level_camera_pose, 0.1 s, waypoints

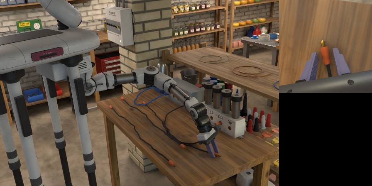R 310 843 1244, 31 92 -25, -64 1 -77, 33. Base. Camera 858, -2 38 93, 100 6 0
R578711561531592475436501423033 B500500500

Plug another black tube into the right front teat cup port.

R578711561531592476437501423000
